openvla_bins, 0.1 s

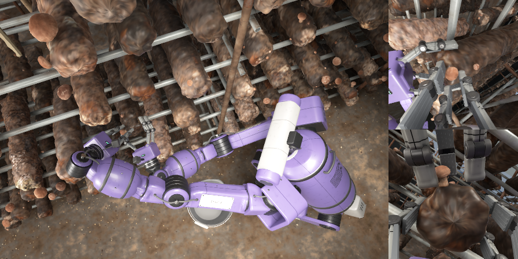R -257 -21 1186, -43 -90 -1, 88 -42 -21, 96. L -283 9 1121, 35 -42 83, -59 -79 -15, 20. Camera 2047, 1 -33 -94

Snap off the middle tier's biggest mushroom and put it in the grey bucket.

129 128 128 128 128 128 173 128 128 127 127 129 129 21
